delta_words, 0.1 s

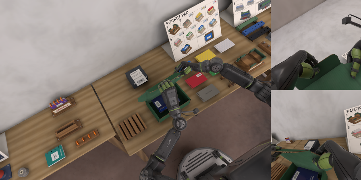R 112 902 549, -74 54 -41, -53 -8 84, 0, tips 13 41 124, 18 53 125, 4 53 124, -12 51 122, -27 50 110. L 48 824 460, -28 31 91, 6 95 -30, 0, tips 17 -43 124, 22 -56 125, 3 -52 126, -12 -51 122, -28 -54 109. Base. Camera 1070, -13 88 46, 99 15 0

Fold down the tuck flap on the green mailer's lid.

R right 1 away 1 tipaway 0 open 1t503527487i502484493m500495497r501495498l500500500 L right 2 down 20 near 2 tipaway 3 tipleft 1t500476489i498517493m502510495r501506497l501502499 B500500500
